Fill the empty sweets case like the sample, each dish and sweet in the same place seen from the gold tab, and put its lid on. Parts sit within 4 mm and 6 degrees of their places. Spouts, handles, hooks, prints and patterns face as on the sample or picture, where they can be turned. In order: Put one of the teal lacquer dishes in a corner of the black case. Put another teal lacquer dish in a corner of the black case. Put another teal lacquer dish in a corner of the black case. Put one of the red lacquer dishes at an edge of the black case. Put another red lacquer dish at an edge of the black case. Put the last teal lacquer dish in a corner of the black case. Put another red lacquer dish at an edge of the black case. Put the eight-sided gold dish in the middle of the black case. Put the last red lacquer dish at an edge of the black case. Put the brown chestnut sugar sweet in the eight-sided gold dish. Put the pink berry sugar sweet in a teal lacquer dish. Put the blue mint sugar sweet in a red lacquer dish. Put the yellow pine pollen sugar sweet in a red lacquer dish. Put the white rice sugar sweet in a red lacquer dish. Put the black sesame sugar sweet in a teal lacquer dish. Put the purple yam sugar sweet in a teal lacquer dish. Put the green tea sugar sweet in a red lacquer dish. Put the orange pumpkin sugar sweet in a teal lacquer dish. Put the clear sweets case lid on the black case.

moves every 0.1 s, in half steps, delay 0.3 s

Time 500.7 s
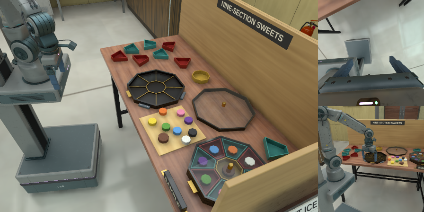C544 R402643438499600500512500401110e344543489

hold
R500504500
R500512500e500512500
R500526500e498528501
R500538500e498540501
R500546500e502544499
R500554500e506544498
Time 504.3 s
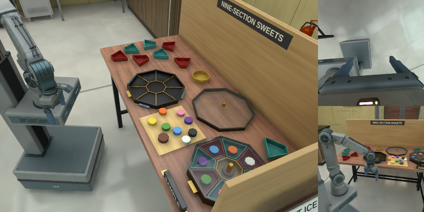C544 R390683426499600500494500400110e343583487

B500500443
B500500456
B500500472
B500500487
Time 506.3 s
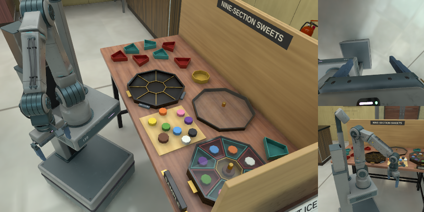C544 R407683379499600500446500416110e392583458

B564498467
B559498470
B553498472
B547498475
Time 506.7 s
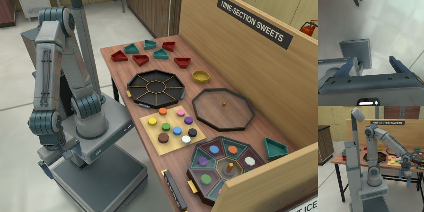C544 R421683361499600501437500423110e415583440

B539499481
B531499485
R500500503 B522499489
B514499493
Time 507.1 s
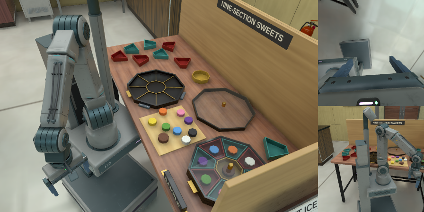C544 R431683346499600501431500428110e432583424

hold
hold
hold
hold
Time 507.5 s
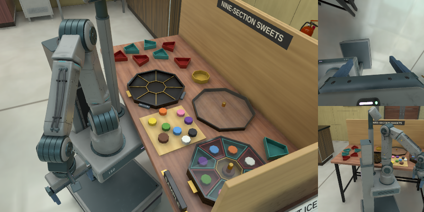C544 R434683340499600501429500430110e439583417

R503496500500500500460 B500500500
R511474502500498500460
R524450505499494498460
R543448510499490496460
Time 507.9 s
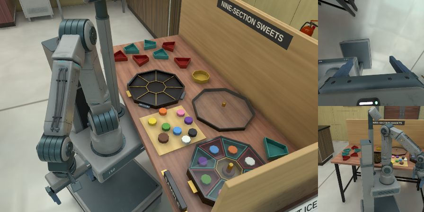C544 R434683340499600501429500430107e439583417

R561458515499486496473
R582474516500484497500
R596484521499484496500
R605492524499486496500
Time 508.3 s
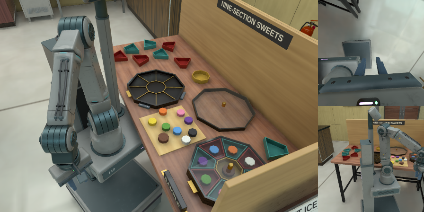C544 R441674341501600500432501426025e436583422

R608496524499486496500
R612500523501484494500
R612500523500484493500
R611500525498484494500
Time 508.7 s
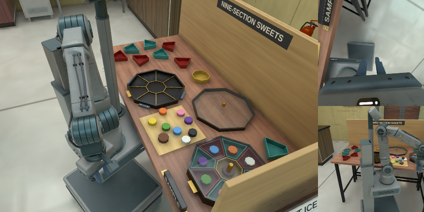C544 R461671346503600499441501419025e435584426

R611500525499484496500
R612500523499484496500
R612502523498484494500
R611500525498484494500
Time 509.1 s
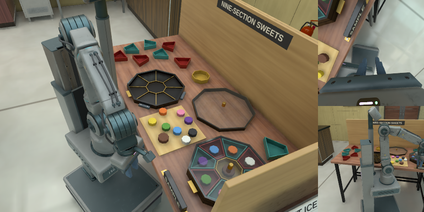C544 R484671351507600499451502413025e437583423

R611500525501484494500
R611500525501486494500
R610500523499486496500
R610500523498484494500
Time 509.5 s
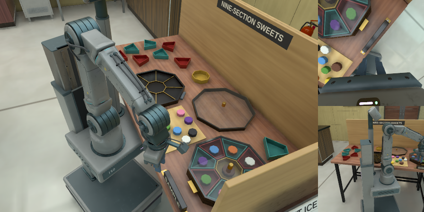C544 R508671356510600499462503408025e444583416

R611500525498484494500
R611500525498484494500
R611500525499484496500
R610500523499484496500
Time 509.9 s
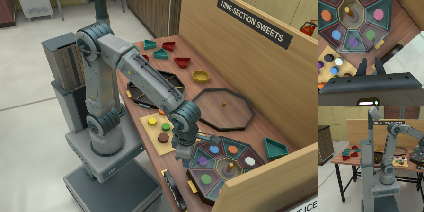C544 R532671360513599500472503404025e455583409

R611498525498484494500
R611500525500484493500
R609500526501486494500
R608500524499486496500
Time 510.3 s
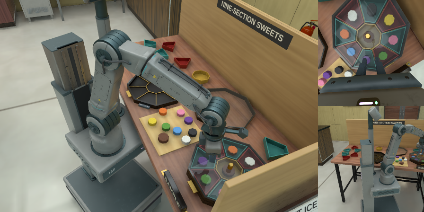C544 R555671365515599500484503401025e468586402

R611500525498484494500
R611500525498484494500
R610500523499484496500
R609500526499484496500
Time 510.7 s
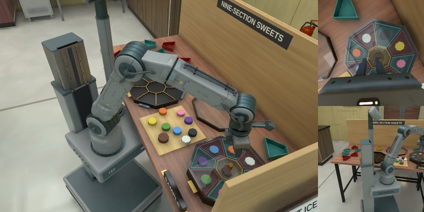C544 R578671371519598502495503400025e484593397

R608502524498484494500
R604512522498484494500
R596526521498486494500
R580542517499486496500
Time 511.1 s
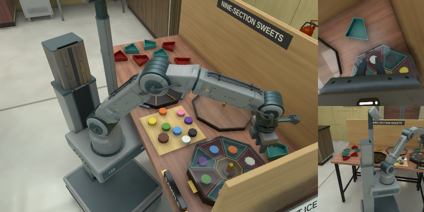C544 R602671376521598504507502400025e502604394

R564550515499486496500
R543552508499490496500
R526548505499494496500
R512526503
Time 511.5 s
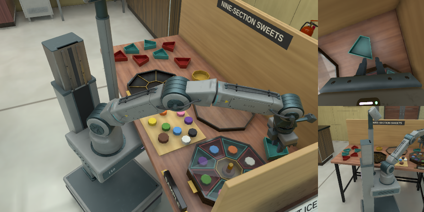C544 R621678380523597505518501402025e519621393

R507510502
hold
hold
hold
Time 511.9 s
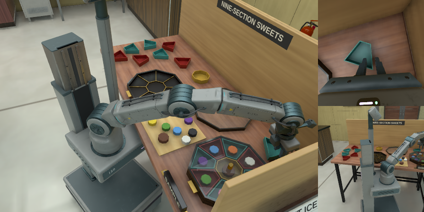C544 R626686381525597506522500402025e524629393

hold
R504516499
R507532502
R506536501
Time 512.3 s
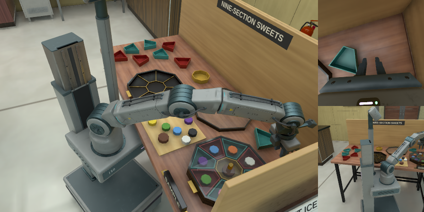C544 R626686381525597506522500402025e525630393

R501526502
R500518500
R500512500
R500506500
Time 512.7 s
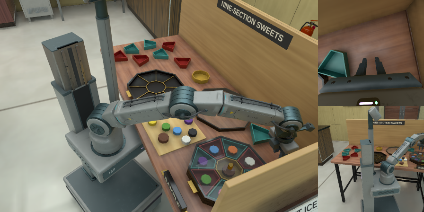C544 R627691381525597506522500402025e526631393

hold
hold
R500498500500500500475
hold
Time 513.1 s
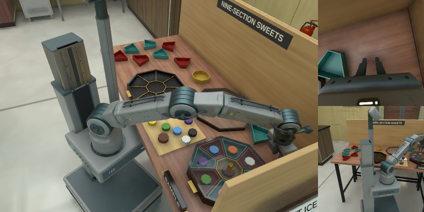C544 R627694381525597506522500402025e526632393

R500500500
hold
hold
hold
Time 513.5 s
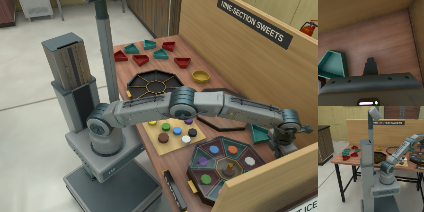C544 R627693381525597506522500402000e526632393

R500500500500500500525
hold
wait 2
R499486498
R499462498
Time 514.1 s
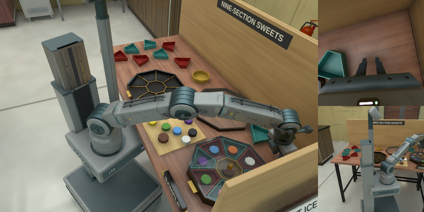C544 R627694381525597506522500402025e526632393

R498448504
R495458514500498500500
R490472523
R485478534500498500500
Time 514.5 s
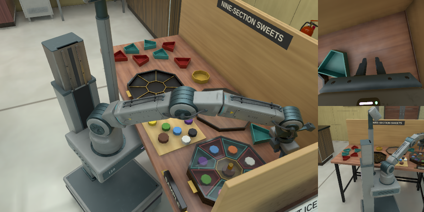C544 R627689381525597505522500402025e526631393

R480484547
R478494557500498500500
R476502555
R479508548500498500500
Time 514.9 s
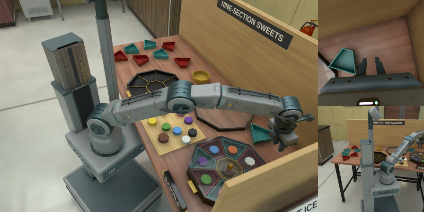C544 R625683386525597506523500403025e523627396

R484512535
R490512523501498502500
R495510514
R497506510
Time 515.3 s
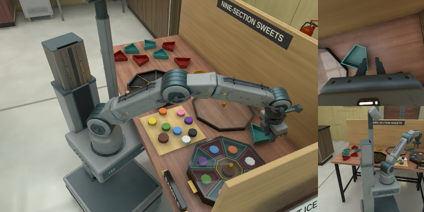C544 R620683398525597506524500403025e518619400

hold
R498498501
hold
hold
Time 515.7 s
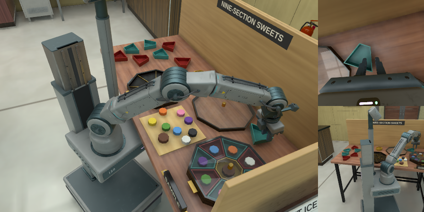C544 R619685401525597507525500403025e518617401

R500518500
R499534498500500497500
R500538497
R499528498
R501520502
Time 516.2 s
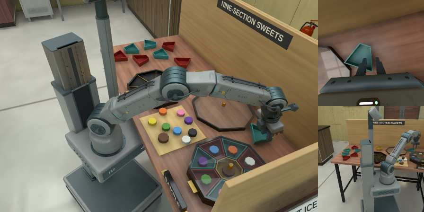C544 R619686401525597507525500403025e518617401

R500512500
R500504500
hold
R500500500500500500475
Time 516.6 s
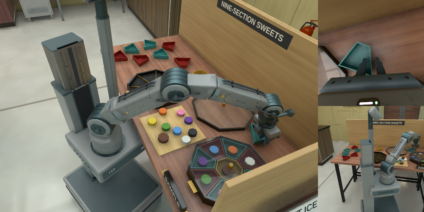C544 R619693401526596507525500403025e518618401

hold
hold
hold
hold
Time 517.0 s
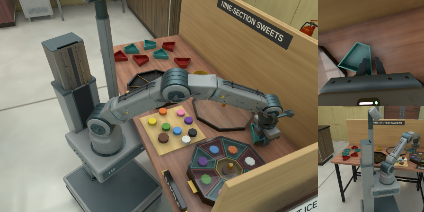C544 R619693401526596507525500403016e518618401

hold
R500476500
R498454501500498500500
R488440507500494500500
R477442512500488500500
R461442522500482500500
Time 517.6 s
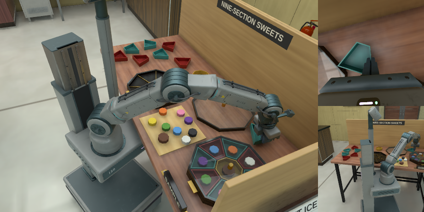C544 R619692401526596507525500403002e518618401

R446444531500478500500
R428454541500474500500
R416464548501472502500
R407476552500472503500
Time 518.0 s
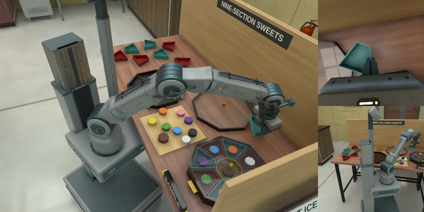C544 R615680403525596509533500406002e513612401

R401484554500472503500
R399492555500470500500
R399496555500470500500
R399498555501472502500
